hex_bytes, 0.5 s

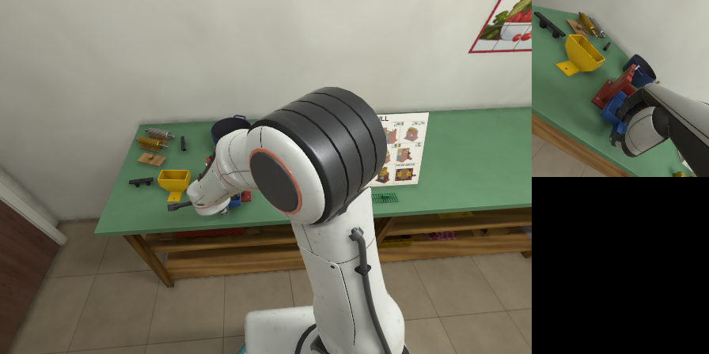R -139 722 514, 11 99 6, -9 -5 100, 22, tips 23 45 176, 34 88 177, 9 88 177, -15 61 79, -31 59 72. Base. Head -5 48. Camera 766, 0 74 67, 100 0 0

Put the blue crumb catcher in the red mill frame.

80088D813800800800F377F18027FF800800800800800800800800800800800800800800800800800
